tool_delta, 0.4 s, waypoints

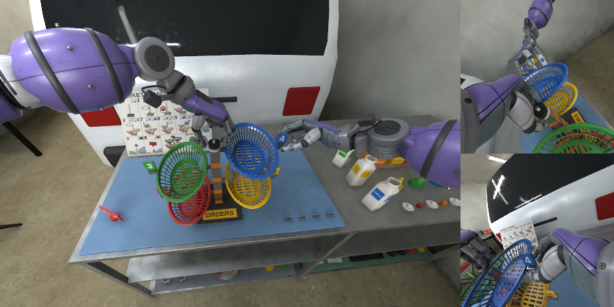R 152 321 382, -86 50 -9, -10 -1 99, 24, tips 15 27 125, 24 66 125, 6 66 125, -10 40 66. L -44 296 357, -2 100 0, -99 -2 -17, 38, tips 15 -20 124, 24 -73 125, 6 -73 125, -10 -40 66. Base. Head -6 44. Camera 1388, 0 69 72, 100 0 0

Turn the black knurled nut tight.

R500499500501499501499t500500499m500499500r500500500 L501500499502501424501t500500500i500499500m500500500r500500500 B500500500 E499500
